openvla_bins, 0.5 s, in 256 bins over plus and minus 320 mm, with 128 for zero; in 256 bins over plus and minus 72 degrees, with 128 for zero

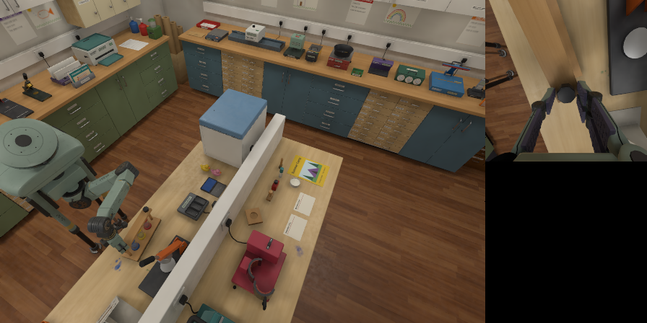R -615 429 1229, -1 64 77, 78 49 -40, 38. Base. Camera 1384, 1 -64 -77

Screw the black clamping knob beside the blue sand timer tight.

128 128 128 128 124 123 51 128 128 128
